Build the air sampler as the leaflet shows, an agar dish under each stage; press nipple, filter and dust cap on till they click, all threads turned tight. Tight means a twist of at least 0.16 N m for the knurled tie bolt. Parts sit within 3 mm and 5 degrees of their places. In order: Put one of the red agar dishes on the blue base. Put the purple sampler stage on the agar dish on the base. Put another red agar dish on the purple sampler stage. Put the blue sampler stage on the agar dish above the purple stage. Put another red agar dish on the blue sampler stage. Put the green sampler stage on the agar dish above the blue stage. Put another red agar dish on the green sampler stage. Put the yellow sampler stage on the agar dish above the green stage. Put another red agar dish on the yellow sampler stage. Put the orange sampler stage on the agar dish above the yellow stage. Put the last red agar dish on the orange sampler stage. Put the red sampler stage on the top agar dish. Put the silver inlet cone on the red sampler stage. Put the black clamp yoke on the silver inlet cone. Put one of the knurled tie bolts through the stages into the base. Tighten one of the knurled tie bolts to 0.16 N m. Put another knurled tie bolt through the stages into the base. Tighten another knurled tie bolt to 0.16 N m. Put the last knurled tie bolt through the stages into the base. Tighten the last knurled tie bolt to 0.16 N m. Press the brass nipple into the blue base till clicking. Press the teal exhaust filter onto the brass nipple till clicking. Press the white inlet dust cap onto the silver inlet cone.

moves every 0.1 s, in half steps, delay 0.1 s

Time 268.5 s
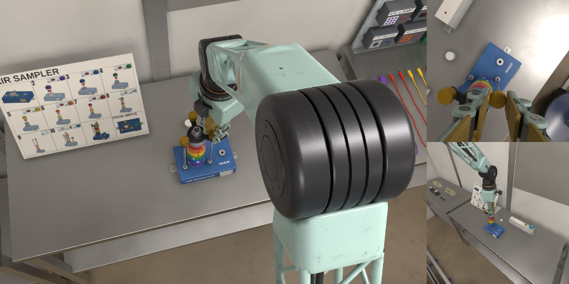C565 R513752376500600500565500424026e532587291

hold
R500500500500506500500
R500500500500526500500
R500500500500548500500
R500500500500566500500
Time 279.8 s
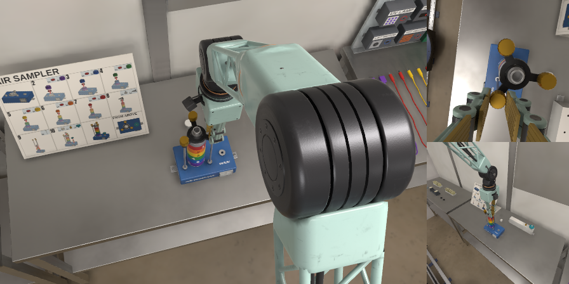C565 R513752376500600500488500599026e532587291

R500498500500568500500
R500498500500558500500
R500498500500552500500
R500498500500552500500
R500498500500552500500
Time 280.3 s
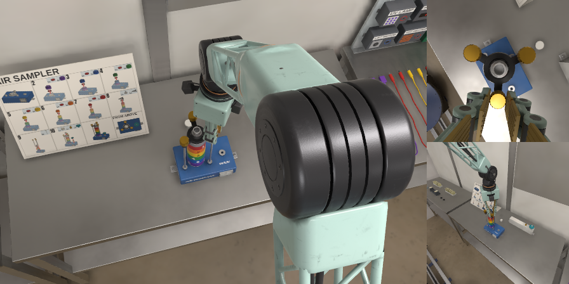C565 R513752376500600500544500590026e532587291

R500498500500554500500
R500498500500554500500
R500498500500554500500
R500500500500554500500
R500500500500548500500
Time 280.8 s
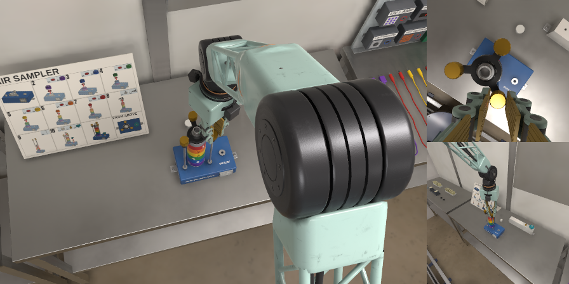C565 R513752376500600500581500558026e532587291

R500500500500530500500
hold
hold
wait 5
R500502500500500500510
R500502500500500500509
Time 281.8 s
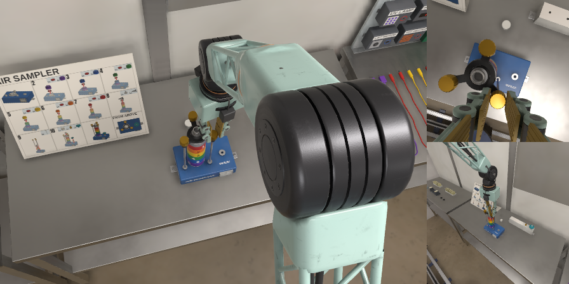C565 R513752376500600500590500543026e532587291

hold
hold
hold
hold
R500484500
R502466502500496500500
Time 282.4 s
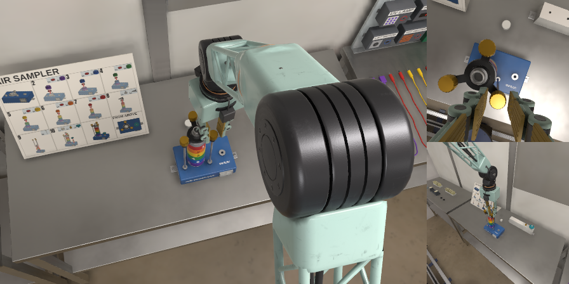C565 R513752376500600500590500543035e532587291

R511456514502476502500
R520462533505454503493
R534488557505440503500
R543512574505436505500
R549536583505438505500
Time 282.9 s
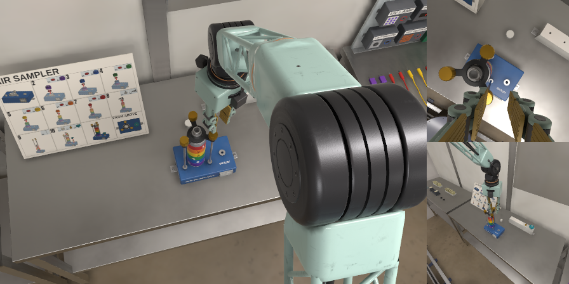C565 R518745384498600503569500572028e537588293

R551546584505440505500
R551550584505444507500
R550554587505446507500
R551552582505446505500
R551552582505446505500
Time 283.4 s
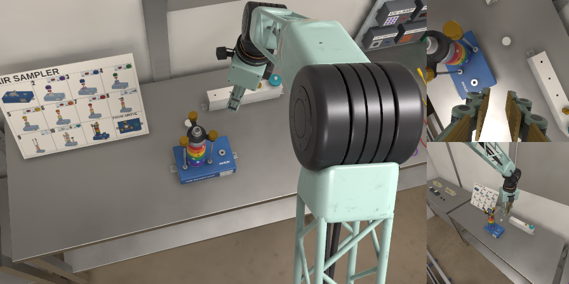C565 R532757407490600500522502598028e547606313

R549554585505446507500
R551556584505446507500
R549554583503446508500
R549554583503448506500
R546554579503450506500
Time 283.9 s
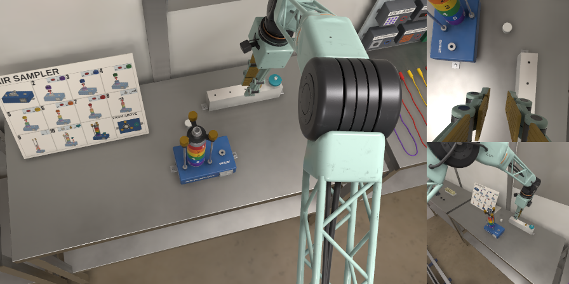C565 R545770429485599494471502596028e557633332

R543552572503454506500
R537548562503458504500
R534544555502462502500
R526538544502470502500
R517530529500478502500
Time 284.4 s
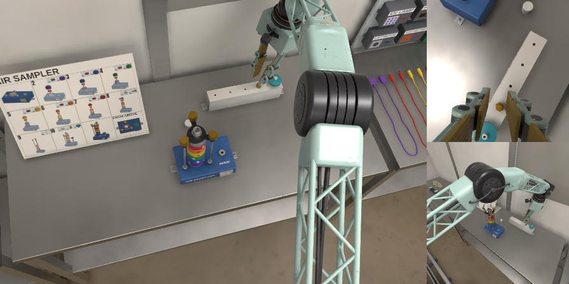C565 R555782446485598486435501576028e562665346

R509520515502488502500
R501510506502496500500
hold
R498502500
hold
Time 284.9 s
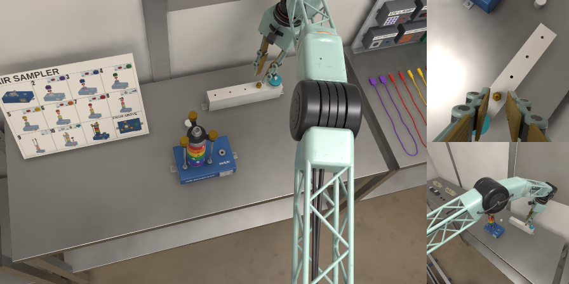C565 R557785449485598485429500571028e563671348

R500508500
R500524502
R502540500
R502552500
R500546500
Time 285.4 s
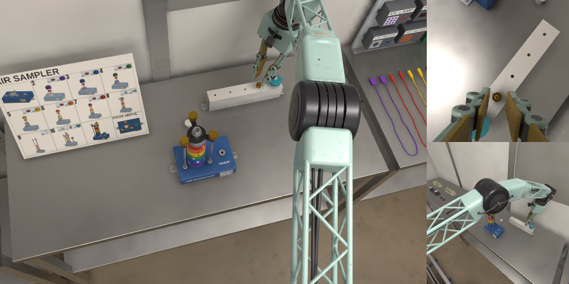C565 R557791448485598485429500571028e563675349

R498532502
R500516500
hold
hold
hold
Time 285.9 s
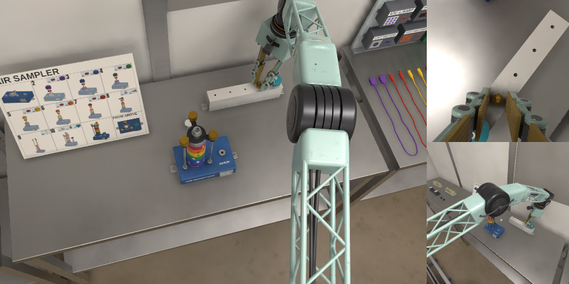C565 R557798449485598485429500571028e563677349

R500500500500502500472
hold
R500500500500500500500
hold
hold
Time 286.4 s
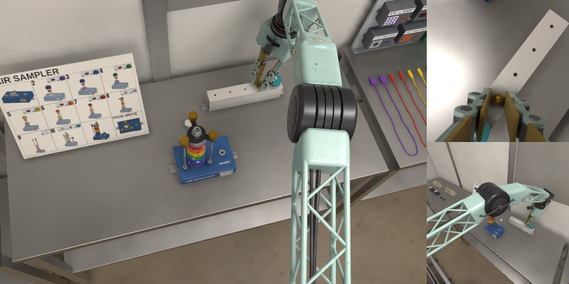C565 R557797449485598485430500571016e563677349

hold
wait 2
R500486500
R497470496
R493464485
R484472468
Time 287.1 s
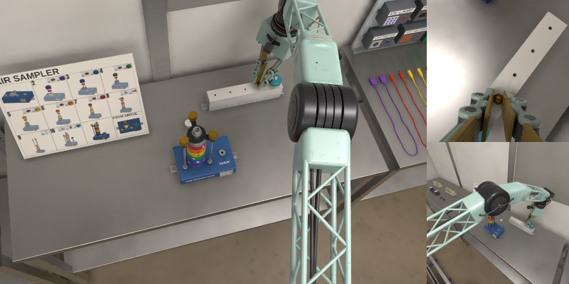C565 R557794448485598485430500571015e563672348

R470486444
R458496422
R453502409
R451502405
R451504405
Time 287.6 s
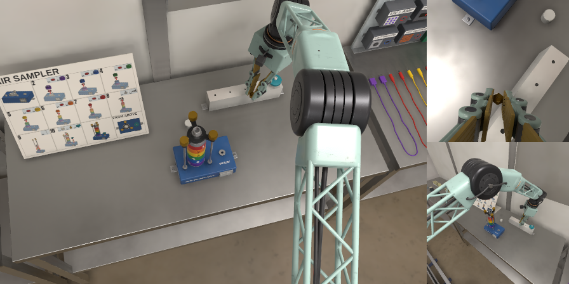C565 R547792430485598487430499571015e557645339

R451504405
R451506405
R449506407
R449506405
R451506407
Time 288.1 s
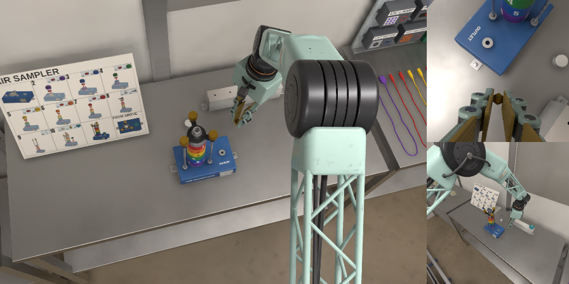C565 R534794404485598487430499571015e548628329

R454506415
R461508430
R476512456
R488518480
R497514494
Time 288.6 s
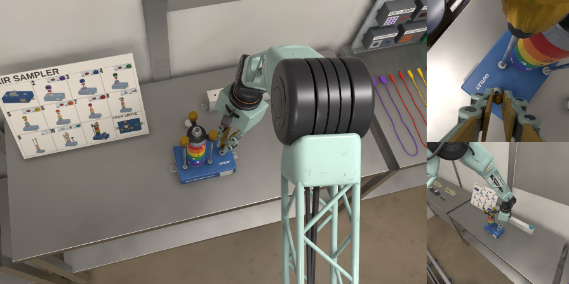C565 R524796386486598487430500571015e543621325

hold
hold
hold
R500508502
R500512502
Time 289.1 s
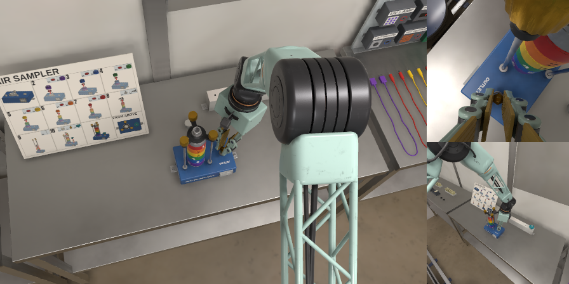C565 R524798386485598485430500571015e543623326

R500514502
R500510500
R500510500502500500500
R500512500
R500512500
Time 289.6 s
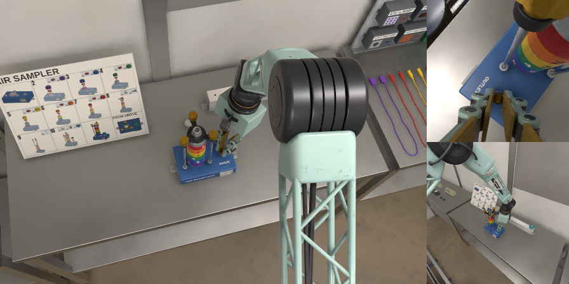C565 R524801386485598486430500571015e543625327

R500514500
R500518500
R500522500
hold
R500522500
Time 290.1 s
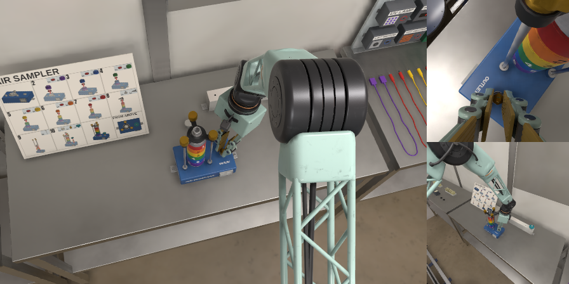C565 R524802386485598485430500571016e543625327

hold
hold
R500514500
R498508500
R500502500
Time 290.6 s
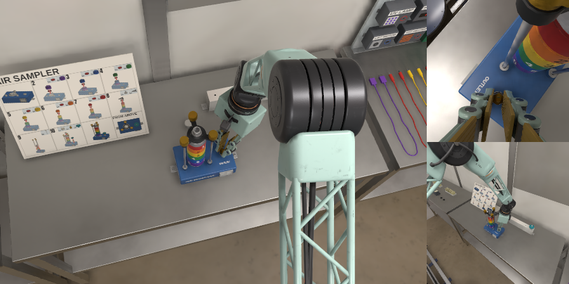C565 R524802386485598485430500571015e543625327

R500498500
hold
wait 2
R500498500500500500510
hold
hold
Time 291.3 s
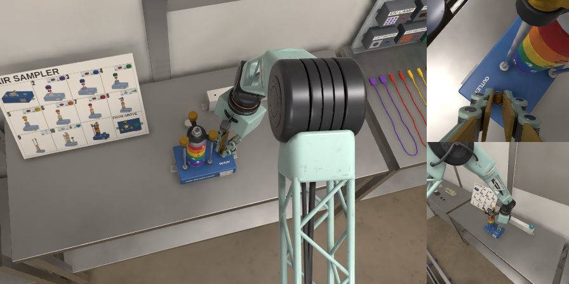C565 R524802386485598485430500571019e543625327

hold
hold
hold
R500488500
R503476504
R514468522502498498500
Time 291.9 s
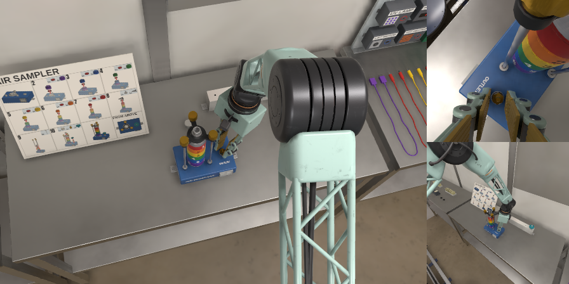C565 R525799386485598486430500571025e543623326

R530468543502494498535
R544472563502492498500
R554474576504490497500
R557478583504490497500
R560480585503492495500
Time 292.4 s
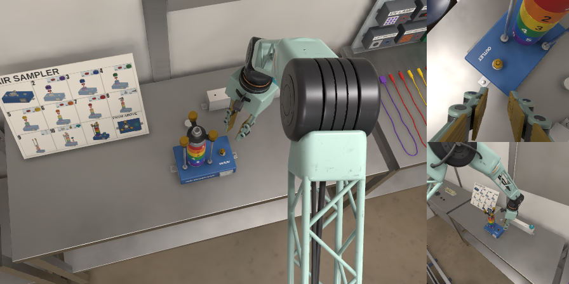C565 R536791403488598487425500566048e549627329

R560484585505492495500
R558482585507492495500
R560482585508492497500
R558484585508490497500
R558484585507490495500
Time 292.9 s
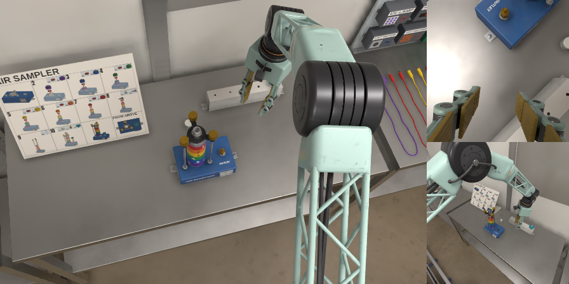C565 R552786425492599489420500559060e557638335

R558484585507492495500
R557484583508492497500
R555488580508492497500
R549494571508492497500
R539498560508494497500
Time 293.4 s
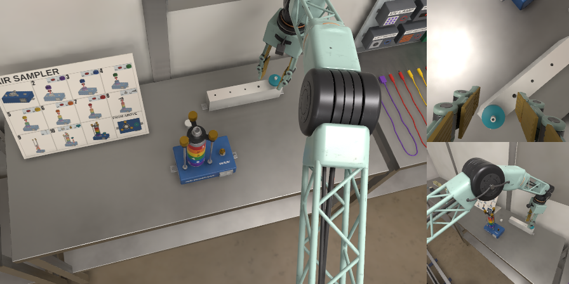C565 R566781446495599491415500553060e564656343

R528504542506494497500
R517508525506496497500
R508506513
hold
hold
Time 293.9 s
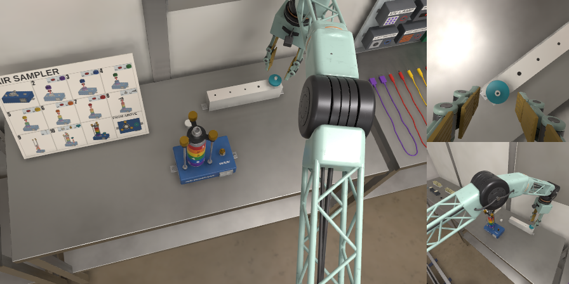C565 R571782452496600494414500551060e565663345

hold
R500516502
R500534502
R500550500
R500552500
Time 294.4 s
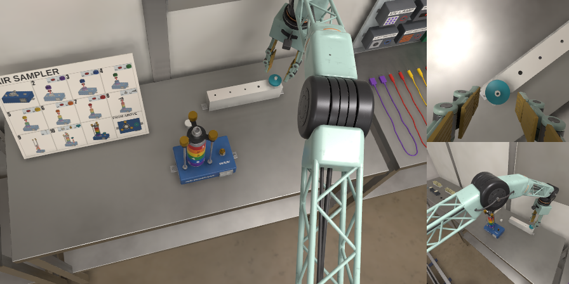C565 R571788453496600494414500551060e565666346

R500542500
R500530500
hold
R500500500
hold
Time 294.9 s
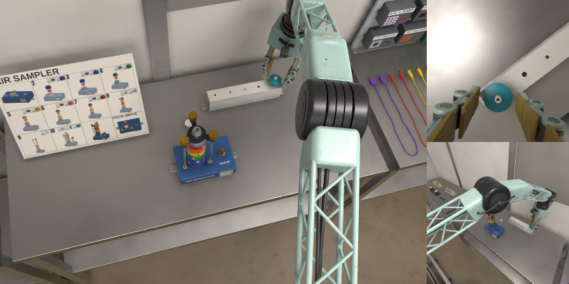C565 R571795453496600494414500551060e565669347

hold
R500500500500500500469
hold
hold
hold
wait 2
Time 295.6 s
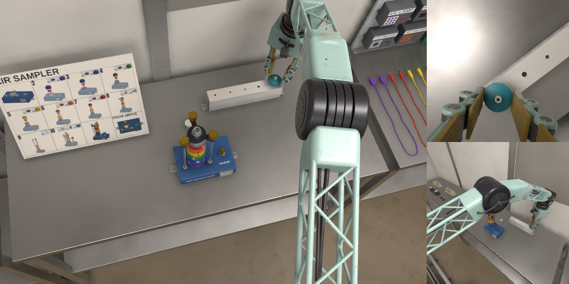C565 R571795453496600494414500551045e565669347

hold
hold
R500484502
R500468500
R492460491
R484464476
